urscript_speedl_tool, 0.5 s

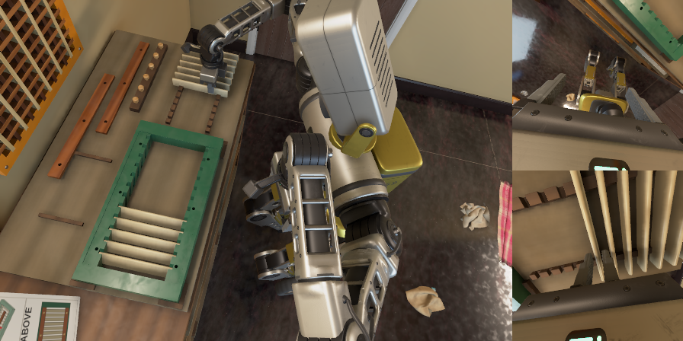R -40 889 760, 1 100 6, 19 -6 98, 18. L 134 665 271, 0 100 0, -21 0 98, 110. Base. Camera 950, 11 89 45, 99 -12 0

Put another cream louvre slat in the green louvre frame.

speedl(in_tool([0.000, -0.001, 0.008, 0.00, 0.00, 0.00]), a=5) # right
rq_move(255) # right
speedl(in_tool([0.000, 0.000, 0.000, 0.00, 0.00, 0.00]), a=5) # left
rq_move(0) # left
set_base([0.000, 0.000, 0.000])
